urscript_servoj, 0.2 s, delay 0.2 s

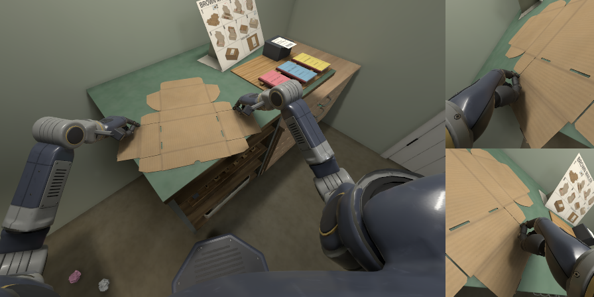R joints 50 45 -54 98 40 -76 2, 562 -226 821, 12 4 -99, 95 29 13, 0, tips 28 80 93, 23 108 123, 5 37 68, -10 34 64, -20 35 58. L joints 54 51 -64 98 46 -71 6, 561 218 821, 12 -4 -99, -94 32 -13, 0, tips 28 -81 92, 24 -110 123, 6 -37 69, -9 -34 63, -20 -35 59. Torso joints 447. Base. Head -14 54. Camera 103 -18 1298, 56 -14 -81, -25 -97 0
servoj([0.8690, 0.7888, -0.9468, 1.7120, 0.7067, -1.3290, 0.0302]) # right
rq_move(255) # right
set_thumb([0.028, 0.080, 0.093]) # right
set_index([0.023, 0.108, 0.123]) # right
set_middle([0.005, 0.037, 0.068]) # right
set_ring([-0.010, 0.034, 0.064]) # right
set_little([-0.020, 0.035, 0.058]) # right
servoj([0.9429, 0.8913, -1.1113, 1.7147, 0.7956, -1.2463, 0.1104]) # left
rq_move(255) # left
set_thumb([0.028, -0.081, 0.092]) # left
set_index([0.024, -0.110, 0.123]) # left
set_middle([0.006, -0.037, 0.069]) # left
set_ring([-0.009, -0.034, 0.063]) # left
set_little([-0.020, -0.035, 0.059]) # left
set_torso([0.447])
set_base([0.000, 0.000, 0.0000])
set_head([-0.2508, 0.9496])

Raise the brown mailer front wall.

servoj([1.0398, 0.6918, -0.9941, 1.8897, 0.8045, -1.4298, -0.1139]) # right
set_thumb([0.028, 0.080, 0.092]) # right
set_index([0.020, 0.116, 0.120]) # right
set_ring([-0.010, 0.035, 0.064]) # right
set_little([-0.020, 0.035, 0.059]) # right
servoj([1.1347, 0.8176, -1.1625, 1.8829, 0.8991, -1.3263, -0.0316]) # left
set_thumb([0.028, -0.081, 0.091]) # left
set_index([0.018, -0.105, 0.124]) # left
set_ring([-0.009, -0.034, 0.064]) # left
set_little([-0.019, -0.035, 0.059]) # left
set_head([-0.2485, 0.9493])
